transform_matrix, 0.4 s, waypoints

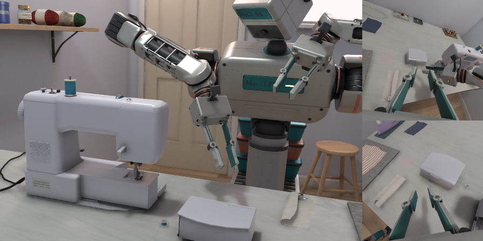R 622 -88 131, 48 43 -76, 66 -76 -1, 32. L 525 43 319, 68 -40 -61, -31 -91 25, 34. Camera 1520 37 452, -94 -26 -24, -28 96 4
right matrix: 0.581 0.656 0.483 0.622 0.496 -0.755 0.429 -0.088 0.646 -0.010 -0.764 0.131; gripper: 0.032
left matrix: 0.665 -0.314 0.678 0.525 -0.021 -0.915 -0.403 0.043 0.747 0.254 -0.615 0.319; gripper: 0.034

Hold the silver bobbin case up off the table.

right matrix: 0.235 0.947 0.218 0.579 0.671 -0.320 0.669 -0.007 0.703 -0.011 -0.711 0.125
left matrix: 0.494 -0.396 0.774 0.507 -0.161 -0.917 -0.366 0.053 0.854 0.056 -0.517 0.359
